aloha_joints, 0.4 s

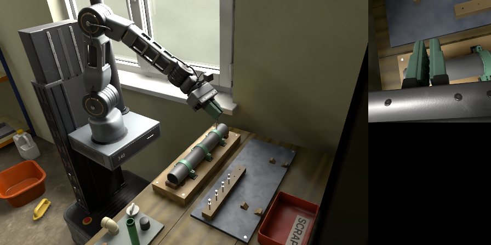R joints -24 4 126 -96 20 -69, 526 132 150, 81 -2 -58, -3 -100 0, 6. Torso joints 344. Base. Camera 961 -568 612, -55 66 -51, 79 61 -7
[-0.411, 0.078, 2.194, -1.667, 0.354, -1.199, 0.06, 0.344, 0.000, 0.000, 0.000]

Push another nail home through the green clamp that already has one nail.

[-0.516, 0.014, 2.275, -1.690, 0.384, -1.152, 0.00, 0.344, 0.000, 0.000, 0.000]
